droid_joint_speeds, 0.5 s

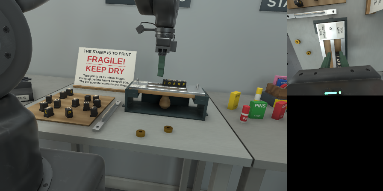R joints 16 43 78 0 59 -104, 563 -212 137, 0 0 -100, 100 -3 0, 27. Torso joints 468. Base. Camera -85 -207 251, 95 8 -31, 10 -99 6

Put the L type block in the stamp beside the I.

[-0.33, -0.30, 0.57, 0.00, -0.28, 0.24, 0.75, 0.000, 0.000, 0.000, 0.000]
